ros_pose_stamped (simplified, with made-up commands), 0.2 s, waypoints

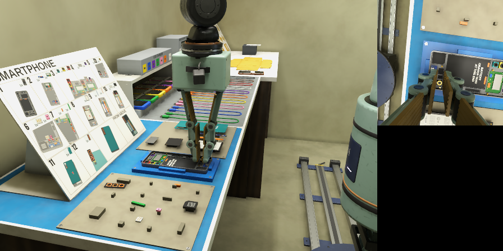R 533 266 844, 0 0 -100, 100 1 0, 12. Camera 363 976 1181, 26 -90 -35, -96 -27 -1
pose: {position: {x: 0.5331, y: 0.2661, z: 0.8439}, orientation: {x: -0.704, y: -0.711, z: -0.001, w: 0.000}}
gripper: {position: 0.0119}

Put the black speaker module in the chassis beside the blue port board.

pose: {position: {x: 0.5308, y: 0.2866, z: 0.8559}, orientation: {x: -0.703, y: -0.711, z: -0.001, w: 0.000}}
gripper: {position: 0.0329}
